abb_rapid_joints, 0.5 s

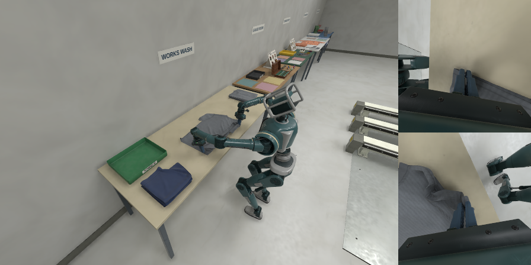R joints 94 46 -95 109 -86 88 -11, 428 -182 87, -4 0 -100, -96 29 3, 6. L joints 91 35 -110 51 -71 101 -76, 513 340 39, -43 0 -90, 90 0 -43, 4. Torso joints 321. Base. Camera -132 1189 1110, 49 -61 -62, -79 -62 -2
T_ROB_R: MoveAbsJ [93.9,45.9,-95.0,108.6,-86.4,88.0,-10.8], vmax, fine, tool0;
T_ROB_R: g_MoveTo 6.0;
T_ROB_L: MoveAbsJ [91.3,35.3,-109.8,51.5,-71.1,100.6,-76.0], vmax, fine, tool0;
T_ROB_L: g_MoveTo 3.7;
Set_torso [320.9];
Set_base [0.0,0.0,0.0];

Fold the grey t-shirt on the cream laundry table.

T_ROB_R: MoveAbsJ [95.6,41.4,-92.9,96.3,-81.4,93.8,-29.5], vmax, fine, tool0;
T_ROB_R: g_MoveTo 6.8;
T_ROB_L: MoveAbsJ [91.4,35.4,-109.8,51.5,-71.1,100.6,-76.0], vmax, fine, tool0;
T_ROB_L: g_MoveTo 5.6;
Set_base [-0.1,0.1,0.0];
